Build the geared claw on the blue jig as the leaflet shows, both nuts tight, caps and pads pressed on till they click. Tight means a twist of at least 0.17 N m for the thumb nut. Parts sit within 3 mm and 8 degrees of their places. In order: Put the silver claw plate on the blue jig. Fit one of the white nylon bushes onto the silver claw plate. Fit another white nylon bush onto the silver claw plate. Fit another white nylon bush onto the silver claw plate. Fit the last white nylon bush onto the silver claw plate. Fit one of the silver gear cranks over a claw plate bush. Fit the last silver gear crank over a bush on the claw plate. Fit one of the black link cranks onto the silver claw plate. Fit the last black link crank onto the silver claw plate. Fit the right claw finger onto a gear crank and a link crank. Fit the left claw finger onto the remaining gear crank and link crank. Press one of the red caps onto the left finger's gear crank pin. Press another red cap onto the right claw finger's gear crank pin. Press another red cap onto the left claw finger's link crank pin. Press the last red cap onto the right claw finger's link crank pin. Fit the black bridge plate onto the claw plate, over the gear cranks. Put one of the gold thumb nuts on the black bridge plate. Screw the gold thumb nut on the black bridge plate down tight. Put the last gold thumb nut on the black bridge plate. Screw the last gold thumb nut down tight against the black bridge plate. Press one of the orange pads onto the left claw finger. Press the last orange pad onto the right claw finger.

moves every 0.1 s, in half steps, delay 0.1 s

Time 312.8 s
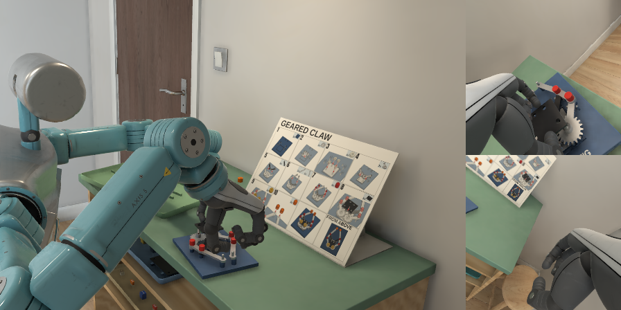C517 R504594414500600500590500544008t518530607i518563608m506543574e444586357 L489632510493600495457501590029t517483607i516422608m506455563e434595584

L499502502
L500506500
L500510500
L500510500
Lt498496499
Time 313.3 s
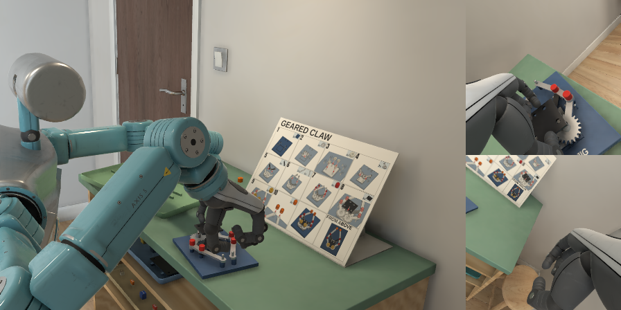C517 R504594414500600500590500544008t518530607i518563608m506543574e444586357 L489634510490599495457500590029t517483607i516422608m506455563e434595584

hold
hold
L500508500
L500514500
L500518500
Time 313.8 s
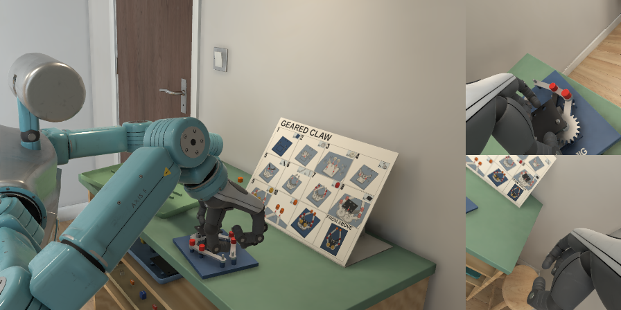C517 R504594414500600500590500544008t518530607i518563608m506543574e444586357 L489634510490599495457500590029t515483607i516422608m506455563e434596584

L500514500
L500510500
hold
hold
hold
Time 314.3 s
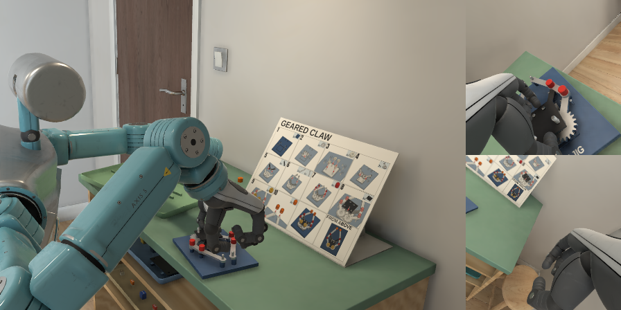C517 R504594414500600500590500544008t518530607i518563608m506543574e444586357 L489638510490599495457500590029t515483607i516422608m506455563e434598584

Lt500498499i500503499
Lt500499500i500501500
Lt500501500i500499502
Lt500502500i500498503
Lt499503501i499497504
hold
L500488500
L500466500t500502502i500501499m500501504
L500450500t500501501i500501498m500500506
L500450500m500500506
L500464500t501500500m500500506
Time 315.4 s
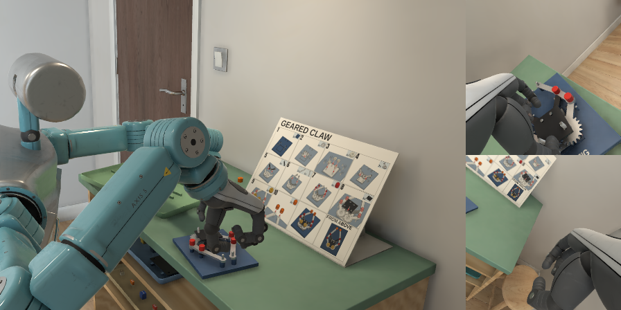C517 R504594414500600500590500544008t518530607i518563608m506543574e444586357 L489630511490599495457500590034t514487609i515420611m506456568e434595584

L500482500m500501505
hold
Lm500500502
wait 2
Lt500501504i500497505m500500505
Lt502507510i502488512m499495523
